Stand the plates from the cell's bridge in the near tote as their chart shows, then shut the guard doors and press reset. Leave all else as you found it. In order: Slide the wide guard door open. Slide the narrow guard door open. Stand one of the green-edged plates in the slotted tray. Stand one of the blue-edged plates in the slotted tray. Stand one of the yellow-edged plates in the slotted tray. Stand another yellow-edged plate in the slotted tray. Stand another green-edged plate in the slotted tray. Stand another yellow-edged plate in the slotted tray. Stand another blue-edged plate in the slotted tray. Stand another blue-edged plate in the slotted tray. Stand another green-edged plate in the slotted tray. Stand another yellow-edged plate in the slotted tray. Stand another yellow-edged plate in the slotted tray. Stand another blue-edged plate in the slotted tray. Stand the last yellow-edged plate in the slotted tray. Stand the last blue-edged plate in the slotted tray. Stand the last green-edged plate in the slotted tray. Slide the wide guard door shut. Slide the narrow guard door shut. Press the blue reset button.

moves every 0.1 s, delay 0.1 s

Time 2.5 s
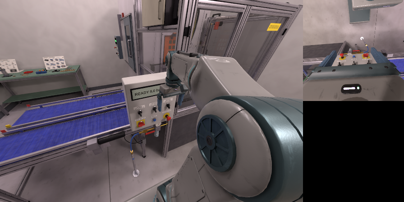C534 R526580356500600499408500461110e530522268 E477534

hold
B500500498
B500500494
B500500488
B500500482
B500500476
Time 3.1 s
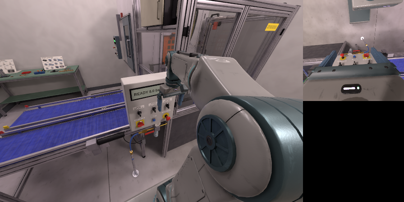C534 R526580356500600499408500461110e530522268 E477534

B500500470
R501500500 B500500465
B500500460
B500500455
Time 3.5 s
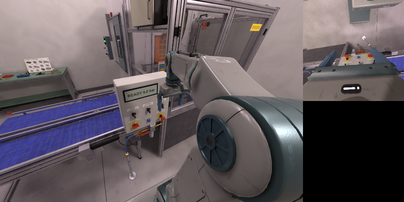C534 R526580356500600499408500461110e530522268 E477534

B500500449
B500500444
B500500440
B500500437
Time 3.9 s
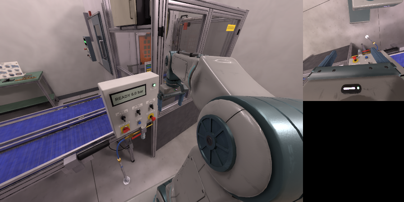C534 R526580356500600499408500461110e530522268 E477534

B500500433
B500500428
B500500424
R501500500 B500500421
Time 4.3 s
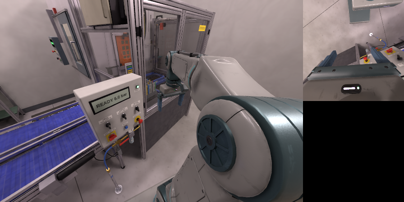C534 R526580356500600499408500461110e530522268 E477534

B500500419
B500500417
B500500414
B500500412
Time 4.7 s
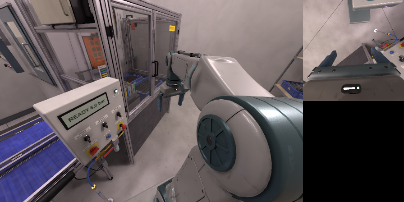C534 R526580356500600499408500461110e530522268 E477534

B500500411
B500500411
B500500411
B500500410
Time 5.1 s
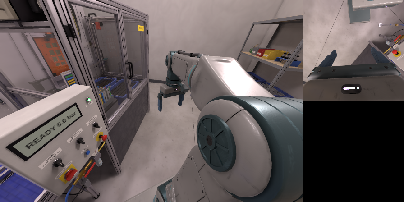C534 R526580356500600499408500461110e530522268 E477534

B500500410
B500500411
B500500413
B500500415
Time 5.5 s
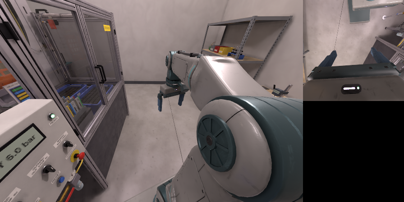C534 R526580356500600499408500461110e530522268 E477534

B500500416
B500500418
B500500421
B500500425
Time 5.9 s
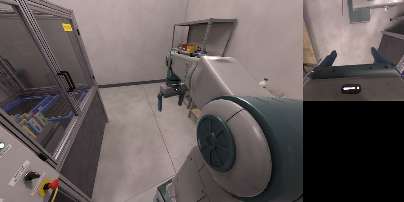C534 R526580356500600499408500461110e530522268 E477534

B500500428
B500500432
B500500436
B500500441
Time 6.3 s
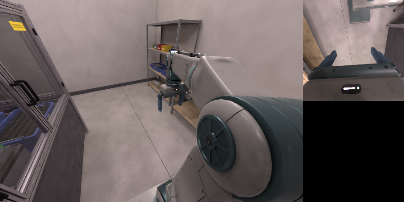C534 R526580356500600499408500461110e530522268 E477534

B500500445
R499500500 B500500450
B500500455
B500500461
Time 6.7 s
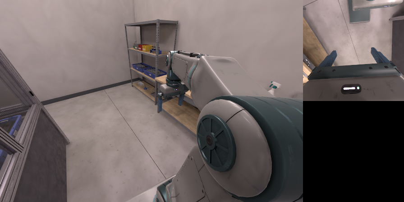C534 R526580356500600499408500461110e530522268 E477534

B500500466
B500500471
B500500477
B500500483
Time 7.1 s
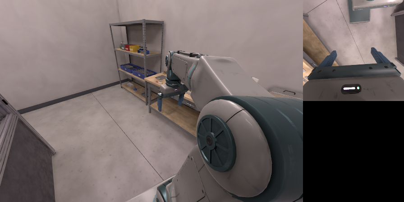C534 R526580356500600499408500461110e530522268 E477534

R499500500 B500500489
B500500494
B502500498
B506500500
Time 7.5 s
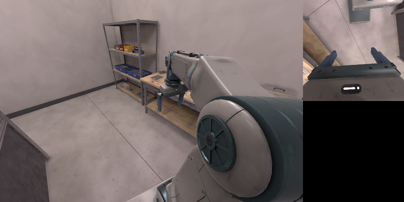C534 R525580356500600499408500461110e530522268 E477534

B511500501
B517500501
B523500500
B528500500
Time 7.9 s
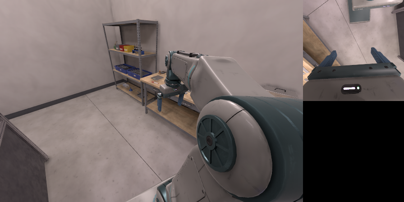C534 R525580356500600499408500461110e530522268 E477534

R500500501 B533500500
B538500500
B543500500
B547500499
